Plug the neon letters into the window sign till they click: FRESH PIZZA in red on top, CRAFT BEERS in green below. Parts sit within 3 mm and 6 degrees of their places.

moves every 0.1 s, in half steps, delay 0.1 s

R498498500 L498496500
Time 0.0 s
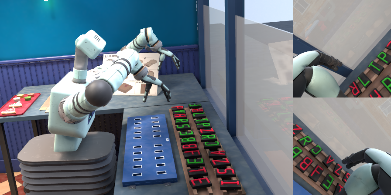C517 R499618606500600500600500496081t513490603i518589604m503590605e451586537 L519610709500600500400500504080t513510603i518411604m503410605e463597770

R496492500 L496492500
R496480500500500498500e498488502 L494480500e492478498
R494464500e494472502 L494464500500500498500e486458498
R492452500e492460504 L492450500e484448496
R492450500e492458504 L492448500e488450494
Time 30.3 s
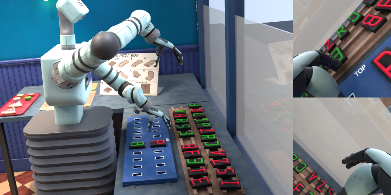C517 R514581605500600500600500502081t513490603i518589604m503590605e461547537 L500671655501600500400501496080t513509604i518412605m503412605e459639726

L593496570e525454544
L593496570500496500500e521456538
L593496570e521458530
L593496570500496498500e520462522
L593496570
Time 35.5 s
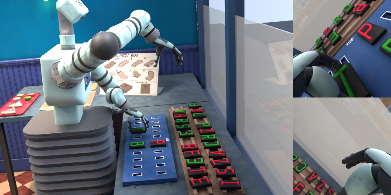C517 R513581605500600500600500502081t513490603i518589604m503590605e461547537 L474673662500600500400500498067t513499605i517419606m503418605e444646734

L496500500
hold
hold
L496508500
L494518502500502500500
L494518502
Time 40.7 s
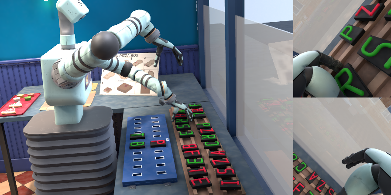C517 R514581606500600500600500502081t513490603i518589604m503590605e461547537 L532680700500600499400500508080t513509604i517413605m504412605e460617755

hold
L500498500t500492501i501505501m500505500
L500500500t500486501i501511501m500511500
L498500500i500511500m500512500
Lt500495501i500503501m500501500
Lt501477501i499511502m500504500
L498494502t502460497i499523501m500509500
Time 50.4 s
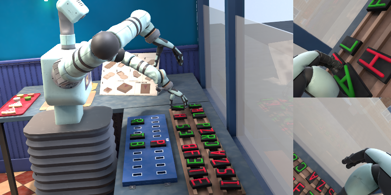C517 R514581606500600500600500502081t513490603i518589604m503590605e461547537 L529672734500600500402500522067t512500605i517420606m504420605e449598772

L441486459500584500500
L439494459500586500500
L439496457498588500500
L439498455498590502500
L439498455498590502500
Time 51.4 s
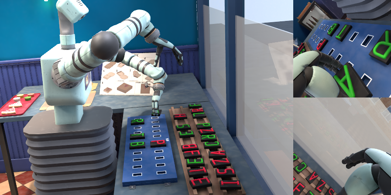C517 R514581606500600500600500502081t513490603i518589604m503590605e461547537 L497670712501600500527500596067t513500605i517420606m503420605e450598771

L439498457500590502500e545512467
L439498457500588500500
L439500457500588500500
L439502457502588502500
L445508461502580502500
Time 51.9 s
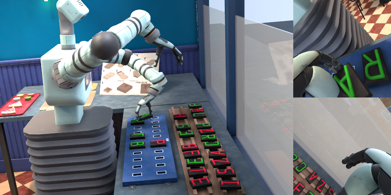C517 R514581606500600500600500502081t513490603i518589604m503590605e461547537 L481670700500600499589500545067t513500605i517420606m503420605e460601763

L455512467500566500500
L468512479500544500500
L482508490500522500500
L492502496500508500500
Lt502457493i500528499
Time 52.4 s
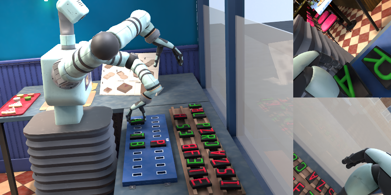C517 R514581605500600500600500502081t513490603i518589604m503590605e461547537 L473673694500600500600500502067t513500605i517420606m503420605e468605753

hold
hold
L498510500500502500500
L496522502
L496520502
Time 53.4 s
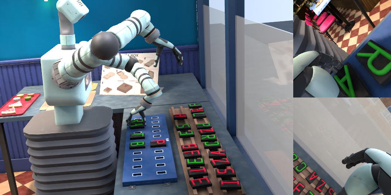C517 R514581606500600500600500502081t513490603i518589604m503590605e461547537 L472680694500600500600500501067t512500605i518420606m503420605e467610752

L498512500
L498514500
L498518500
L498520500
hold
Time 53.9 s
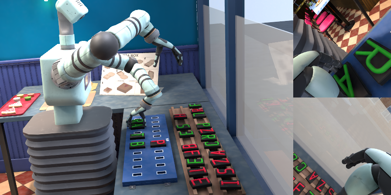C517 R513581605500600500600500502081t513490603i518589604m503590605e461547537 L472681694500600500600500501067t512500605i518420606m504420605e467611751

L498518502
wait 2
L498508500t501477500i499514501m500507500
L498500500t500499500i500500501m500501500
L498496500500500500500t500501500i500499500m500499500
L498492500t500501500i500499500m500499500
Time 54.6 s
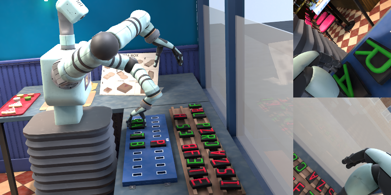C517 R514582605500600500600500502081t513490603i518589604m503590605e461547537 L472681694500600500600500501069t512501605i518419606m504419605e467611751

L498484500t500501500i500499500m500498500
L500474500500498500500t500502500i500498500m500498500
L508464508500490500500t500505499i500496499m500494500
L520460518500476500500t500505499
L541468535500452500500m500497500
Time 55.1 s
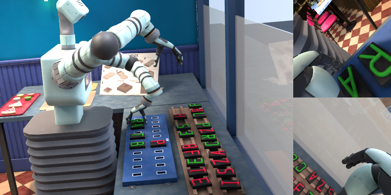C517 R513581605500600500600500502081t513490603i518589604m503590605e461547537 L473676694499600500600501504077t512505605i518415606m504415605e468607753

L561480549500432500500
L569490557500422500500t500502500i500498499
L573494561500418500500
L573498561500418498500
L573498559502418498500
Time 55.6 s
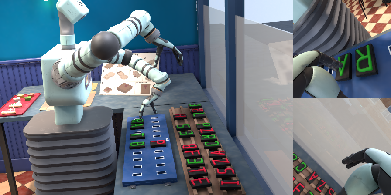C517 R514581606500600500600500502081t513490603i518589604m503590605e461547537 L490671707499600500579501562080t512510604i518415606m503412605e460601763

L573498557502418498500
L573498559500418498500i500496499
L573498559500418498500e486492512
L575498559500416498500
L575498557502416498500
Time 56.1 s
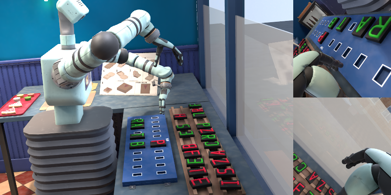C517 R514581606500600500600500502081t513490603i518589604m503590605e461547537 L511671724499600500512500599080t512509604i518413605m503412605e453599769

L573498557502418498500
L573498557502418498500
L573498557502418498500e510490496
L573498557502418498500e520484490
L573498557500416498500e528482484
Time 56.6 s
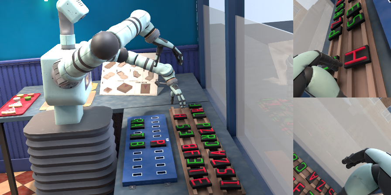C517 R514581606500600500600500502081t513490603i518589604m503590605e461547537 L531671741499600500438500579080t512509604i518412605m503412605e453598769

L573500555502416498500
L571504553502420500500
L565504547502428498500
L555506539502438498500
L538506525502460498500
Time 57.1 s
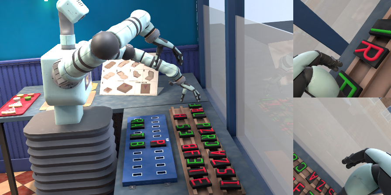C517 R514581606500600500600500502081t513490603i518589604m503590605e461547537 L551672756499600499401499515080t512509604i518412605m503412605e464594762

L520504512504480498500
L506500502504492500500
L498498498502498500500
hold
hold
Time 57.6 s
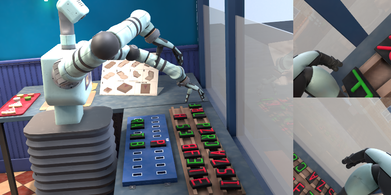C517 R514581606500600500600500502081t513490603i518589604m503590605e461547537 L557674760500600500400500494080t512509604i518412605m503412605e469594756

hold
hold
hold
L498496496
hold
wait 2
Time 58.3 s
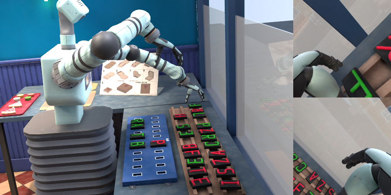C517 R514581606500600500600500502081t513490603i518589604m503590605e461547537 L557674760500600500400500494080t512509604i518412605m503412605e469594756

L496508498
L496518498500498498500
L496520500
L496518498500500500500
L496512498
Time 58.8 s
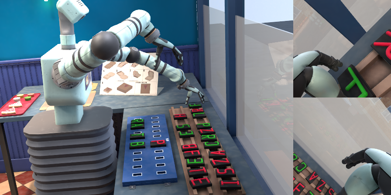C517 R514581606500600500600500502081t513490603i518589604m503590605e461547537 L557678760500600500400500494080t512509604i518412605m503412605e470597755

L496506500
L498502498
hold
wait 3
L496494500
hold
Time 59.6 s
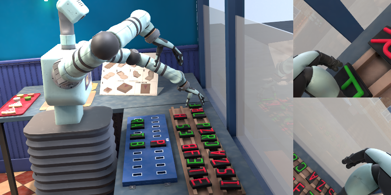C517 R514581606500600500600500502081t513490603i518589604m503590605e461547537 L557680760500600500400500494080t512509604i518412605m503412605e470600754

hold
hold
L498498498t500491501i500506501m500506500
L498500496t500486501i500511501m500512500
Li500512500m500513500
Lt500493501i500503501m500502501
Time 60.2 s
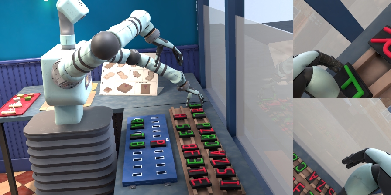C517 R514581606500600500600500502081t513490603i518589604m503590605e461547537 L557681760500600500400500494072t512502605i518418606m504418605e470600754

Lt501475501i499512502m500505501
L496492500t502459496i499523501m500510500
L496482500t503456494i499529500m500515499
L496470496500502500500t503457493i499530499m500516499
L488458488500510500500e494462520
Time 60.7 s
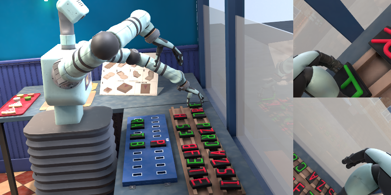C517 R514581606500600500600500502081t513490603i518589604m503590605e461547537 L557679760500600500400500494068t512499605i518419606m503418605e470599754

L474450478500522500500
L453458455498546500500
L433472437498568502500
L423484429500580500500
L421492425498584500500
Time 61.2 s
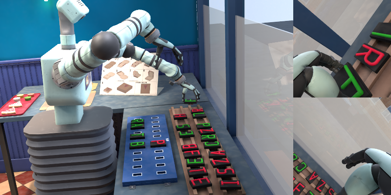C517 R514581606500600500600500502081t513490603i518589604m503590605e461547536 L548670751500600500404500526067t512499605i518420606m503419606e462591765

L421494423498586500500
L423496423498586500500e482518508
L423496423498584502500
L421496423498584502500
L419498423498584502500
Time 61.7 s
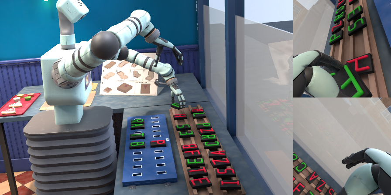C517 R514581606500600500600500502081t513490603i518589604m503590605e461547537 L527669731501600501451500587067t512499605i518420606m503419606e454595770

L421498423498584502500
L423496423498584500500e522510482
L423496425500584500500e530506477
L421496423500584502500e535510471
L421496423500584502500e539514465
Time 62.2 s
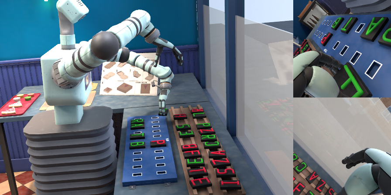C517 R514581606500600500600500502081t513490603i518589604m503590605e461547537 L506669711501600500527500596067t512499605i518420606m503419606e457598766

L421498425500584502500e543516459
L421498425500584502500e547516451
L421498423500584502500e549518441
L423502425498582502500e549520431
L431508433498574500500
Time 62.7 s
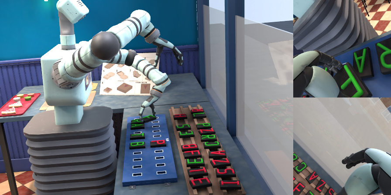C517 R514581606500600500600500502081t513490603i518589604m503590605e461547537 L485669690500600500587499549067t512499605i518420606m503419606e468602755

L441512445500562500500
L461510463500542500500
L478508482500520500500
L490504494500508500500
hold
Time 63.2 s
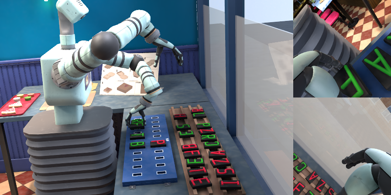C517 R514581605500600500600500502081t513490603i518589604m503590605e461547537 L473673678501600500600499502067t512499605i518420606m503419606e476606741

hold
hold
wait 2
L500498502
hold
hold
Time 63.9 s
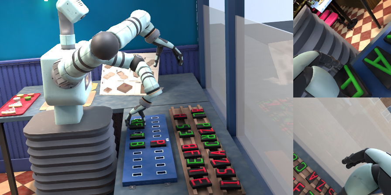C517 R514581605500600500600500502081t513490603i518589604m503590605e461547537 L473673678500600500600500501067t512499605i518420606m503419606e476607740

hold
L498510502
L498522502500500502500
L498520500
L498514500
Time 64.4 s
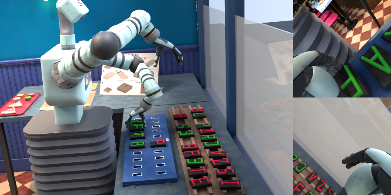C517 R514581605500600500600500502081t513490603i518589604m503590605e461547537 L473676678499600500600501501067t512499605i518420606m503419606e476609740

L498512502
L498512502
L498512500
L498510500
L498512500
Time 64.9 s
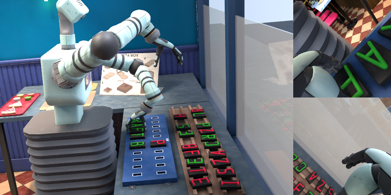C517 R514581606500600500600500502081t513490603i518589604m503590605e461547537 L473680678499600500600501501067t512500605i518420606m503419605e475611739

L496516500
L498518502
L498520502
L498520502
hold
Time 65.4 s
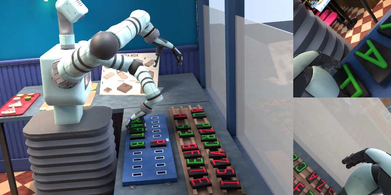C517 R513581605500600500600500502081t513490603i518589604m503590605e461547537 L473681678499600500600501501067t513500605i518420606m504420605e475612739

hold
L498508502t502466497i499521500m500511500
L498500502500500500500t500488501i500507501m500504500
L498498500t500501500i500499500m500499500
L498494500t500501500i500499500m500499500
L498484500t500501500i500499500m500498500
